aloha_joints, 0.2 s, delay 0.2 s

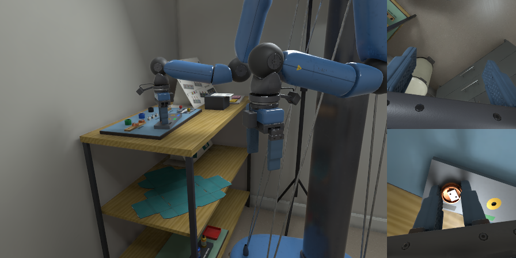R joints 17 6 95 0 -101 159, 456 -333 904, 0 0 -100, 6 -100 0, 28. L joints 0 -23 129 0 -106 0, 288 215 939, 0 0 -100, 0 100 0, 94. Torso joints 795. Base. Camera 578 749 1200, -21 -93 -30, -97 24 -5
[-0.001, -0.402, 2.251, 0.000, -1.849, 0.001, 1.00, 0.301, 0.106, 1.662, 0.000, -1.767, 2.778, 0.30, 0.795, 0.000, 0.000, 0.000]

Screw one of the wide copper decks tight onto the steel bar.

[-0.001, -0.402, 2.251, 0.000, -1.849, 0.001, 1.00, 0.301, 0.106, 1.661, -0.001, -1.766, 2.711, 0.46, 0.795, 0.000, 0.000, 0.000]
